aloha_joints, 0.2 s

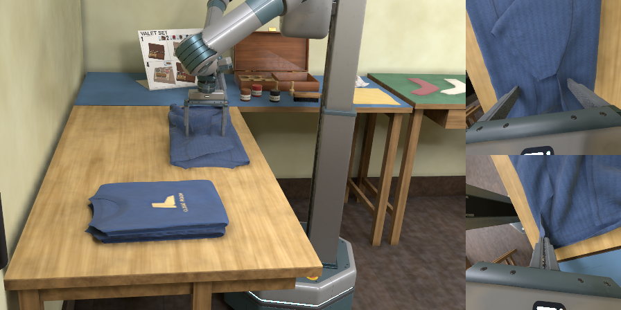R joints 76 41 -123 120 74 -58 11, 350 -186 68, -27 9 -96, 91 -31 -28, 3. L joints 56 36 -106 119 47 -75 17, 380 146 16, 0 0 -100, 97 24 0, 126. Torso joints 877. Base. Camera 108 2086 710, 8 -93 -37, -99 -10 5
[0.982, 0.630, -1.846, 2.080, 0.821, -1.316, 0.296, 0.99, 1.324, 0.708, -2.139, 2.102, 1.298, -1.004, 0.194, 0.02, 0.877, 0.000, 0.000, 0.000]

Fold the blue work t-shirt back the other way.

[0.977, 0.629, -1.848, 2.074, 0.815, -1.312, 0.296, 0.99, 1.324, 0.707, -2.111, 1.940, 1.551, -0.992, -0.066, 0.00, 0.877, 0.000, 0.000, -0.001]
